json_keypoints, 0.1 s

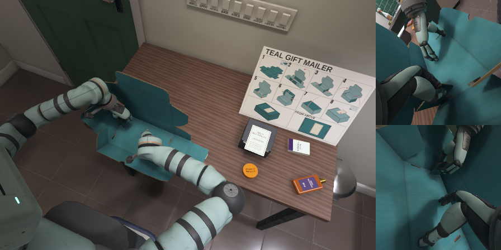R 490 -43 815, -1 -1 -100, 81 59 -1, 81, tips 13 -11 103, 18 89 104, 3 89 105. L 543 98 844, 7 24 -97, -18 96 23, 0, tips 16 -35 103, 15 -45 103, 4 -45 104. Base. Camera 176 -320 1686, 46 17 -87, 37 -93 2
{"right": {"points": [490.2, -41.3, 935.1, 448.9, -72.4, 815.8, 530.2, -13.1, 814.6], "thumb": [13.1, -10.6, 102.8], "index": [17.6, 89.1, 104.2], "middle": [3.5, 89.4, 105.3]}, "left": {"points": [534.1, 69.2, 959.7, 541.1, 107.9, 845.9, 544.6, 88.7, 841.3], "thumb": [15.8, -35.1, 102.6], "index": [15.0, -45.4, 103.5], "middle": [3.9, -45.3, 103.6]}, "base": [0.0, 0.0, 0.000]}

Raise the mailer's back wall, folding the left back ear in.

{"right": {"points": [494.5, -40.9, 924.6, 448.6, -74.3, 807.5, 529.8, -15.3, 802.0], "thumb": [13.4, -10.3, 103.3], "index": [17.7, 90.0, 103.6], "middle": [2.6, 82.9, 107.2]}, "left": {"points": [545.5, 68.1, 943.2, 540.9, 107.9, 829.6, 543.9, 88.7, 824.6], "thumb": [18.1, -53.2, 93.4], "index": [16.9, -33.7, 98.6], "middle": [3.9, -41.7, 102.5]}}
